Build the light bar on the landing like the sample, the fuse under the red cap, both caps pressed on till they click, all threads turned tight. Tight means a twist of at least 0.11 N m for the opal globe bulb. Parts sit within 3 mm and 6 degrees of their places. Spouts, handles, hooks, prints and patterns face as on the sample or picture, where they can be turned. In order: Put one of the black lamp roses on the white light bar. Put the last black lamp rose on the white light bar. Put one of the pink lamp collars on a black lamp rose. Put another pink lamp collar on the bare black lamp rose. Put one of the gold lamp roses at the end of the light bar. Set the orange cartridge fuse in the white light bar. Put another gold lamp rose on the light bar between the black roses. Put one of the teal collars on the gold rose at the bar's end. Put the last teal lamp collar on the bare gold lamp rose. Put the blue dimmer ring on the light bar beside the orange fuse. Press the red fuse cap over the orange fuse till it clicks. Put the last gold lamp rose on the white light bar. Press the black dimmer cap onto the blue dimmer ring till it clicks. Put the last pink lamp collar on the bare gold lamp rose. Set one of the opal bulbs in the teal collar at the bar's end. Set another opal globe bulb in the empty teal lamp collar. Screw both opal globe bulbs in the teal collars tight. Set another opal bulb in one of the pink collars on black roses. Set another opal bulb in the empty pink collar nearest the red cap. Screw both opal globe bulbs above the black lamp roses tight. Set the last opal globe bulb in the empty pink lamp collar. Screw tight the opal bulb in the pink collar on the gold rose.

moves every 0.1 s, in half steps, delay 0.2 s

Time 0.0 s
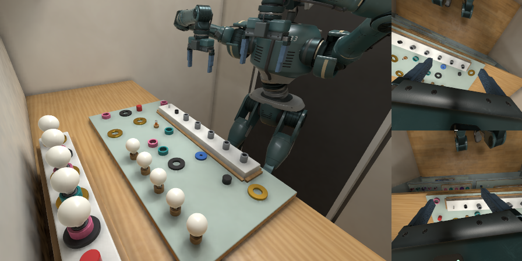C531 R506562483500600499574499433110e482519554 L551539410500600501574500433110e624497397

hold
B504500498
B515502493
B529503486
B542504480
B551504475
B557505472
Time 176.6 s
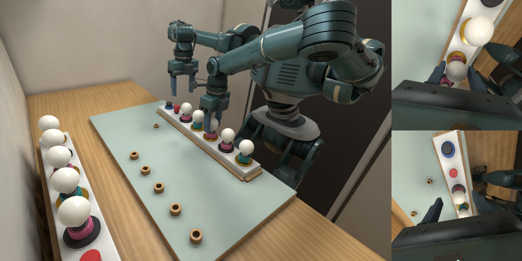C531 R490577444499600499581501559069e478530518 L520595407500600500555500583052e559508352

L500500500500390500500
L500500500500390500500e502470525
L499500498500408500500
L500500500500450500500
hold
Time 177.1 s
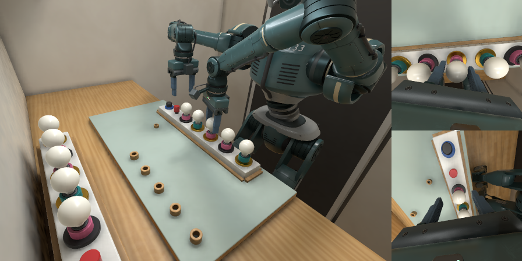C531 R490577444499600499581501559069e478530518 L519595407500600500456500590052e560500357

L500500500
L500500500500500500489
hold
hold
hold
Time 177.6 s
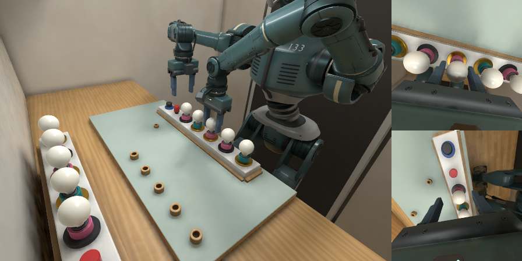C531 R490577444499600499581501559069e478530518 L519595407500600500437500578047e560499359

L500500500500518500500
L500500500500560500497
L500500500500596500497
L500500500500608500500
L500500500500610500500e498526482
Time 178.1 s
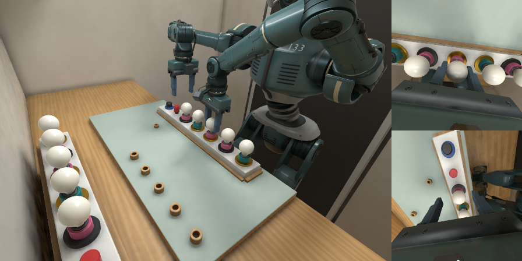C531 R490577444499600499581501559069e478530518 L519595407500600500454500589044e560500357

L500500500500610500500
L500500500500610500500
L500500500500610500500
L500500500498610501500
L500500500498610501500e499516492
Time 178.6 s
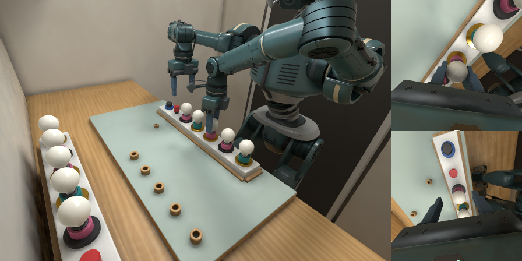C531 R490577444499600499581501559069e478530518 L519595407500600501553499585044e559508351

L500500500501608502500
L500500500501610502500
L501500502500610500500
L501500502498610501500e498514494
L501500502501610502497
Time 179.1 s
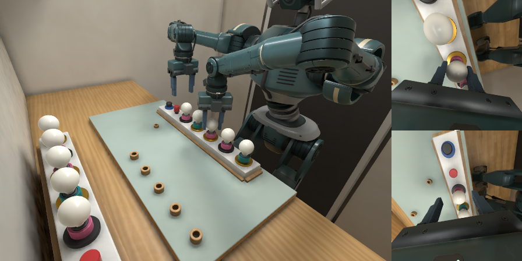C531 R490577444499600499581501559069e478530518 L519595407500600501600500497044e559514348

L501500502500610500500
L501500502500610500500
L501500502500610500500e501512496
L501500502500610500497
L501500502500610500500
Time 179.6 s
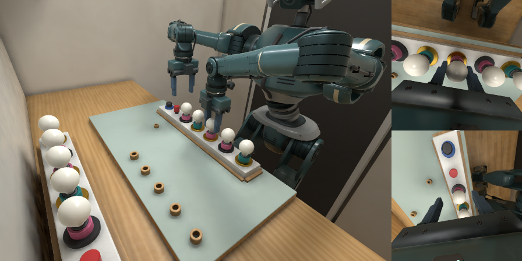C531 R490577444499600499580501559069e478530518 L519595407500600500548500412044e559519346

L501500502500608500500
L500500500500610500500e501508496
L500500500500594500500
L500500500500550500497
L500500500500514500497
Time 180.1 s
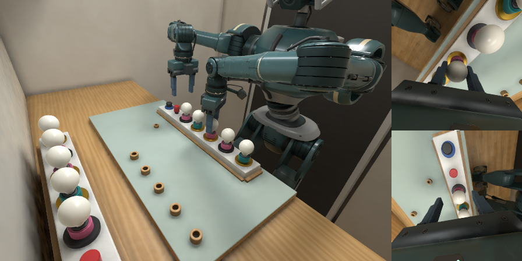C531 R490577444499600499581501559069e478530518 L519595407500600501449501414044e559523345

L500500500500500500497
L500500500500500500497
L500500500500500500497
L500500500500500500508
hold
hold
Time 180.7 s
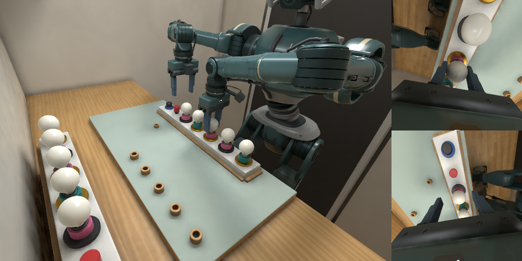C531 R490577444499600499581501559069e478530518 L519595407501600501431501428044e559523345

hold
L500500500500482500500
L500500500500440500500
L500500500500406500500
L502500499500392500500e500482506
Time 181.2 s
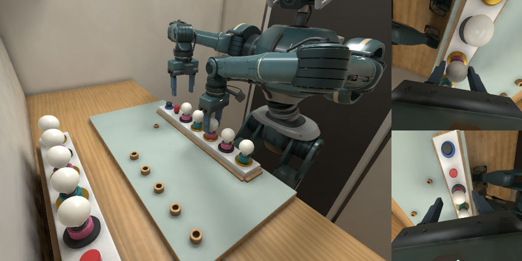C531 R490577444499600499581501559069e478530518 L519595407501600501435501424052e559523345

L502500499500390500500
L500500500500390500500
L500500500502390499500
L500500500502390499500e500484506
L500500500500390500500
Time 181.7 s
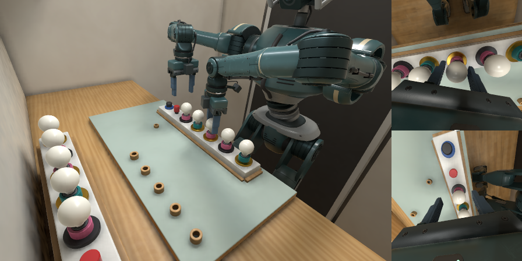C531 R490577444499600499581501559069e478530518 L520595407500600500536500407052e559520346

L500500500500390500500
L500500500502390499500
L500500500502390499500e501480508
L500500500500390500500
L500500500500390500500
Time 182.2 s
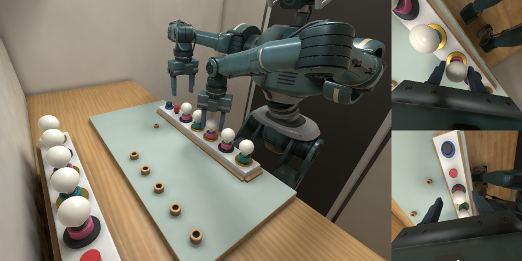C531 R490577444499600499581501559069e478530518 L520595407500600501599500485052e559516348

L500500500500392500500
L500500500500392500500e500476515
L500498500500390500500
L500498500502390499500
L500500500502390499500
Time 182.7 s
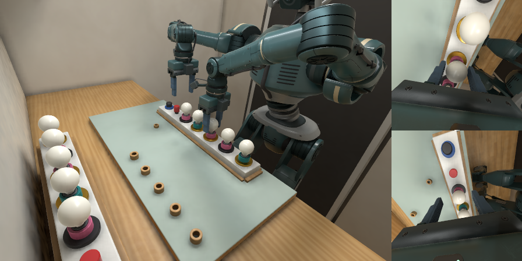C531 R490577444499600499581501559069e478530518 L519595407500600500564500577052e559510351

L500500500500390500500e500472521
L500500500500392500500
L500500500500392500500
L500500500500408500500
L500500500500450500500
